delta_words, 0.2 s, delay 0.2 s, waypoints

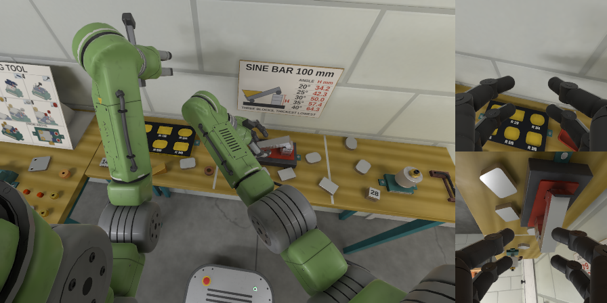R 108 592 401, 69 72 8, -5 -7 100, 41, tips 19 -26 147, 18 31 146, -18 31 146, -18 -31 146. L -197 375 504, -5 63 77, 100 0 7, 37, tips 18 26 147, 18 -27 146, -18 -26 147, -18 27 147. Base. Camera 725, 0 84 54, 100 0 0

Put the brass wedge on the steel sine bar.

R right 4t500499499i500500500m500500500r500500500 L right 5 up 1 tipaway 0 close 1t500500500i500500500m500500500r500501499 B496522536
